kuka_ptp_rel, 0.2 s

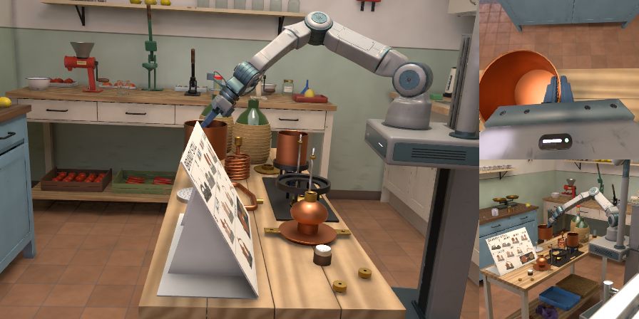R joints 28 63 56 92 78 -34 66, 755 93 953, 61 11 -78, 19 -98 1, 6. Torso joints 589. Base. Camera 543 1585 1231, 5 -97 -25, -100 -7 5

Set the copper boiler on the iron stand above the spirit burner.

PTP_REL {A1 0.05, A2 -1.55, A3 4.32, A4 1.37, A5 7.07, A6 1.23, A7 -12.17}
GRIP(0.0)
